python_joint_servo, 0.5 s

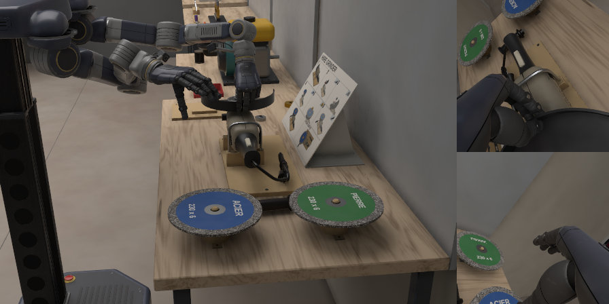R joints -45 66 76 133 -29 -65 -48, 457 -381 299, 46 -32 -82, 68 -47 57, 96, tips 15 -12 123, 21 106 124, 4 106 125, -13 107 122, -28 104 102. L joints -4 83 -66 35 87 -82 -54, 599 -49 176, 0 20 -98, -1 98 20, 0, tips 16 -41 124, 25 -52 126, 6 -52 124, -10 -43 56, -22 -42 51. Torso joints 618. Base. Camera 417 -1705 738, 7 92 -39, 100 -9 -2
right.servo_j([-0.785, 1.156, 1.332, 2.326, -0.501, -1.127, -0.846])
right.gripper.move(0.096)
right.move_thumb(0.015, -0.012, 0.123)
right.move_index(0.021, 0.106, 0.124)
right.move_middle(0.004, 0.106, 0.125)
right.move_ring(-0.013, 0.107, 0.122)
right.move_little(-0.028, 0.104, 0.102)
left.servo_j([-0.065, 1.455, -1.157, 0.609, 1.516, -1.431, -0.938])
left.gripper.move(0.000)
left.move_thumb(0.016, -0.041, 0.124)
left.move_index(0.025, -0.052, 0.126)
left.move_middle(0.006, -0.052, 0.124)
left.move_ring(-0.010, -0.043, 0.056)
left.move_little(-0.022, -0.042, 0.051)
torso.move(0.618)
base.move(0.000, 0.000, 0.000)

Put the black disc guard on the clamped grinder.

right.servo_j([-0.785, 1.155, 1.332, 2.325, -0.501, -1.126, -0.846])
left.servo_j([-0.068, 1.458, -1.159, 0.607, 1.514, -1.435, -0.936])
left.gripper.move(0.024)
left.move_thumb(0.015, -0.025, 0.124)
left.move_index(0.024, -0.067, 0.125)
left.move_middle(0.006, -0.067, 0.125)
left.move_ring(-0.010, -0.041, 0.060)
left.move_little(-0.022, -0.041, 0.054)
